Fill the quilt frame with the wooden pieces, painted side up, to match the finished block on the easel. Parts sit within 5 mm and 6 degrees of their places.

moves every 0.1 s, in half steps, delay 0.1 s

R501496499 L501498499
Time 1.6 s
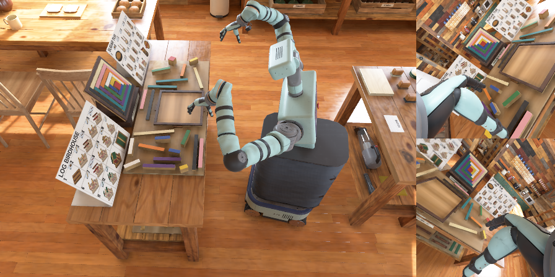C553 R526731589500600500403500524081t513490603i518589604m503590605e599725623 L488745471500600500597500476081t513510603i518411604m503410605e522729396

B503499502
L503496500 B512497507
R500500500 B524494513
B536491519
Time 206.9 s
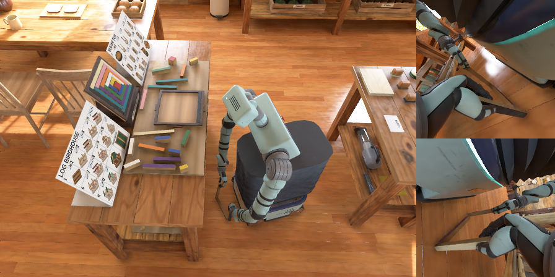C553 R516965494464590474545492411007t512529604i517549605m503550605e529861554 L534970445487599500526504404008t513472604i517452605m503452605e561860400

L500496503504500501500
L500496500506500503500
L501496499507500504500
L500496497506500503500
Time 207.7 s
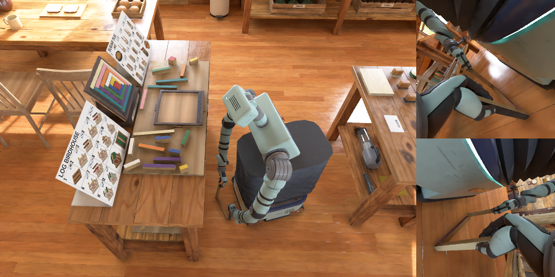C553 R516965494464590474545492411007t512529604i517549605m503550605e529861555 L534970445485599506527510404008t512473604i517453605m503452605e562861402

L497496503
L497490506504498501500
L497486506i499512495
L498484509500500500500
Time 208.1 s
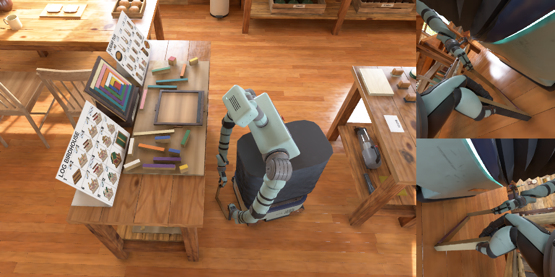C553 R516965494464590474545492411007t512529604i517549605m503550605e529861555 L533970446485599507528511405008t512474605i517454605m503452605e562861402

L496480510496500499500
L496476510494500497500t503478492
L493474510494502497500
L495476512494500497500
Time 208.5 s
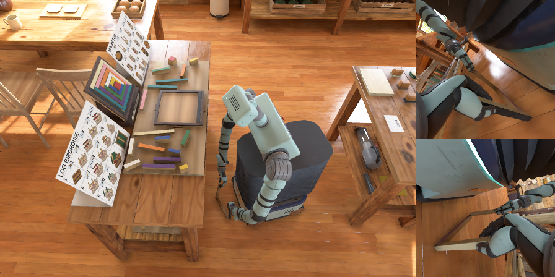C553 R516965494464590474545492411007t512529604i517549605m503550605e529861555 L532966448487599503528507404008t512474604i516454605m503452605e562859397

L496478513494500497500
L495478512497500497500
L495482509499500499500
L497488506
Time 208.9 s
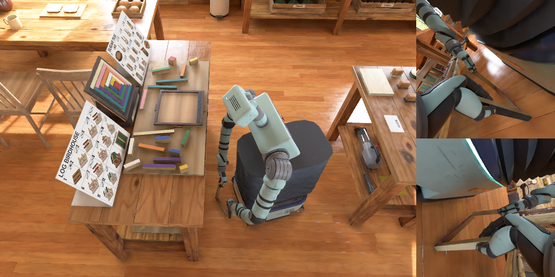C553 R516965494464590474545492411007t512529604i517549605m503550605e529861555 L531962450489599498528502404008t512474605i516454605m503452605e559857393

Rt504519493i499487495 L500494503500500500500
hold
hold
hold
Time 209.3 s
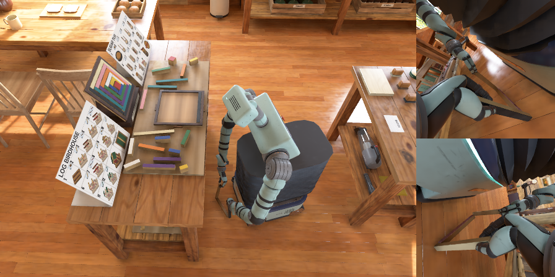C553 R516965494464590474545492411008t512529604i516549605m503550605e529861555 L531961450490599497528500404008t512474605i516454605m503452605e559857392

hold
L497490506500500500500
L496482510499500499500
L496478510499500499500
L496476507
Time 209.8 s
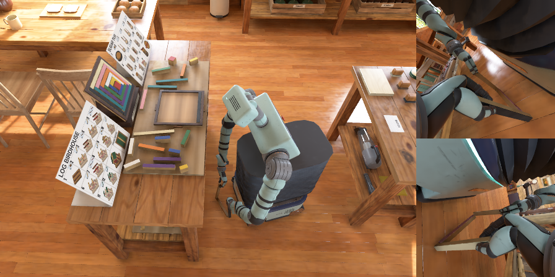C553 R516965494464590474545492411008t512529604i516549605m503550605e529861555 L531959451490599496528499404008t512474605i516454605m503452605e558856392

L496472507
L496472507
L496472507
L496472510
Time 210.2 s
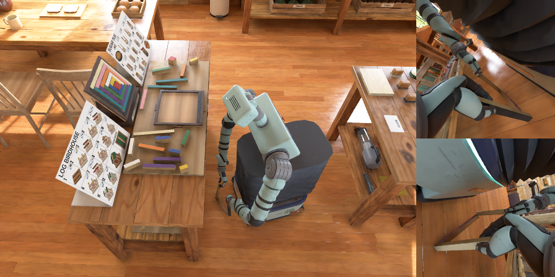C553 R516965494464590474545492411008t512529604i516549605m503550605e529861555 L530954453491599495528498404008t512474605i516454605m503452605e557854388

L495472512
L494472513
L492472515
L492472515
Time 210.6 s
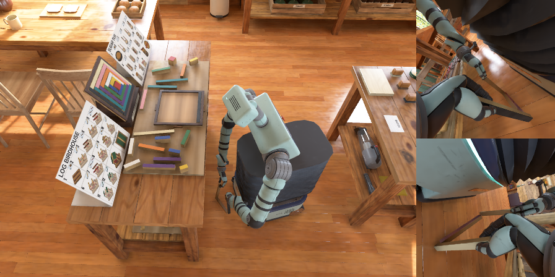C553 R516965494464590474545492411008t512529604i516549605m503550605e529861555 L528948455491599495528498404008t512474605i516454605m503453605e556853386

L494472516
L494474516
L491474516e497498500
L491474519
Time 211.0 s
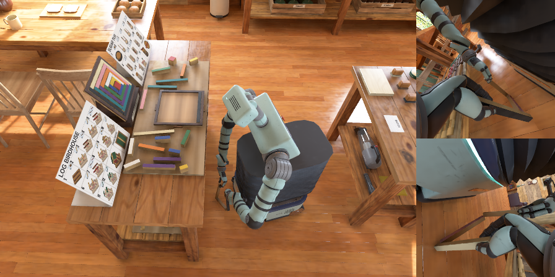C553 R516965494464590474545492411008t512529604i516549605m503550605e529861555 L527943458491599495528498404008t512474605i516454605m503453605e554851385

L494476519504500501500
L494478516506502503500t504478491i501510495m500504498
L491478516
L492480517506500503500
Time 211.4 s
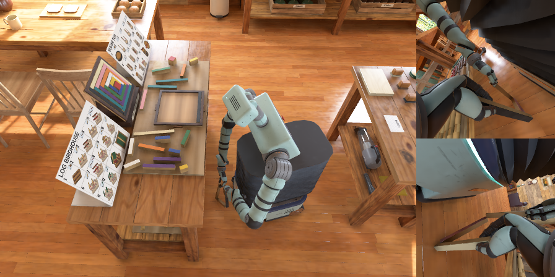C553 R516965494464590474545492411008t512529604i516549605m503550605e529861554 L525938462490599497527499404008t512474605i517454605m503453605e553851385

L492480517
L494482516506500503500i498509496
L494486513
L495490512504500504500
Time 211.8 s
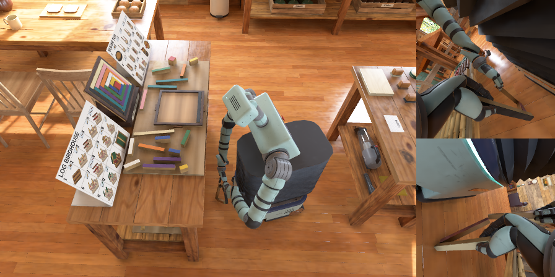C553 R516965494464590474545492411008t512529604i516549605m503550605e529861554 L523934466489599499527502404008t513474604i519454605m503452605e552850385

Rt503519493 L496494507
hold
hold
hold
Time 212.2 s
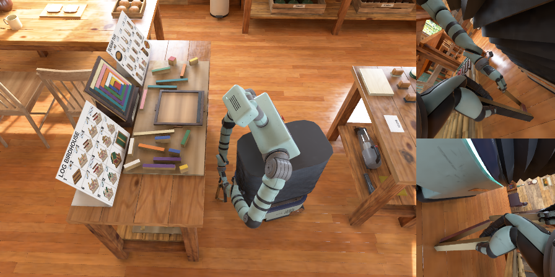C553 R516965494464590474545492411008t512529604i516549605m503550605e529861554 L522932467488599500527503404008t513474604i517454605m503453605e552851385

R499500504499500501500 L497496506
R500502508496500502500 L495492512
R502502510494500503500 L494490516504500501500
R503502508496500502500 L492488517
R503502508494500500500 L491490519504500501500
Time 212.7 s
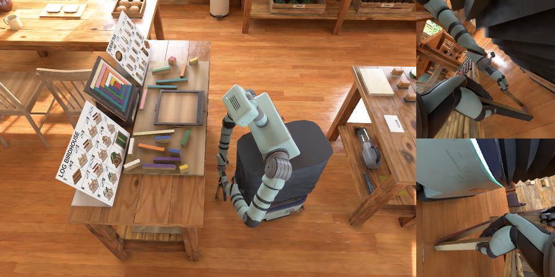C553 R516966495463588472545490411008t512529604i516549605m503550605e531861555 L521931469488599500527504404008t513474604i517454605m503453605e551851386

R502502510494500500500 L492492520506500503500
R500502508496500502500 L492492517
R500502508496500502500 L494494516
R502502510496500502500 L494498513
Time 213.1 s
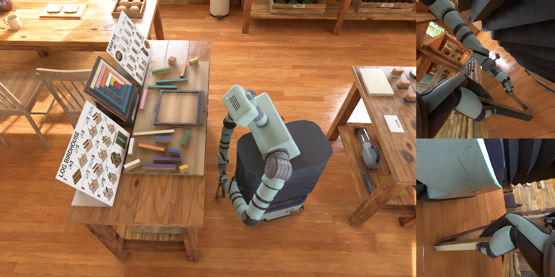C553 R516966497462587468545487412008t512529604i516549605m503550605e532862554 L519929473487599502527505404008t513474604i517454605m503453605e549851389

R502502507496500502500 L495498509503500503500
R502502504 L499500504t501478492
hold
R500500500
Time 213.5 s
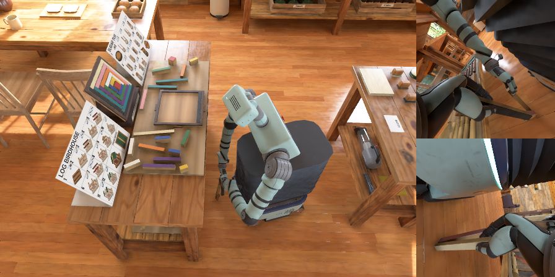C553 R517966498462586466545485412008t512529604i516549605m503550605e533862553 L518928476486599503527507404008t513474604i517454605m503453605e549852390

hold
hold
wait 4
L500502500
L497502506
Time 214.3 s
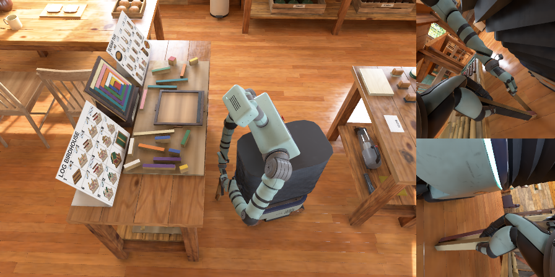C553 R517966498462586466545485412008t512529604i516549605m503550605e533862554 L518928476486599503527507404008t512473604i517454605m503452605e549852390

L496500510500500500500
L495500512
L494500513500500500500
L494500513499500499500
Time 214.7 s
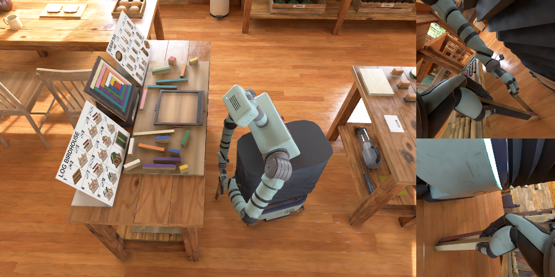C553 R517966498462586466545485412008t512529604i516549605m503550605e533862554 L518927478486599503527507404008t512473604i517453605m503452605e548852392

L494500513
L495500512497500500500t502478491
L496500510
L496500507
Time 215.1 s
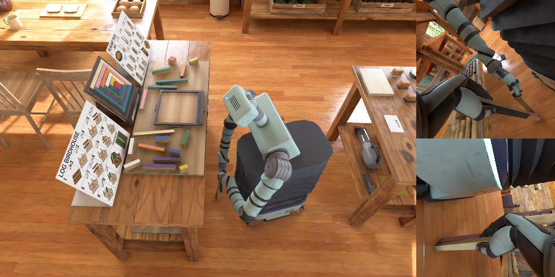C553 R517966498462586466545485412008t512529604i516549605m503550605e533862554 L516927481487599502527505404008t512473604i517453605m503452605e546853395

L496500507
L497500506
L499500504
hold
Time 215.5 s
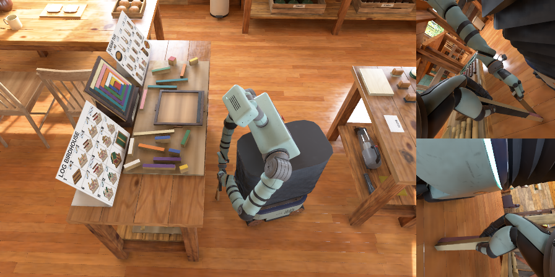C553 R517966498462586466545485412008t512529604i516549605m503550605e533862554 L515927483487599501527505404008t512472604i517453605m503451605e545853396

Rt502519493
hold
hold
R500498500
R500494500
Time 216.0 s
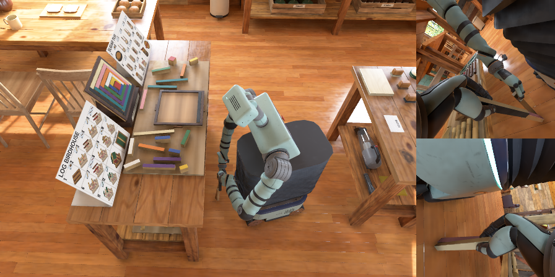C553 R517966498462586466545485412008t511529604i516549605m503550605e533862554 L515927483487599501527505404008t512472604i517452605m503451605e545853397

R497494503
R496492507
R498488514 L501500499
R500488521
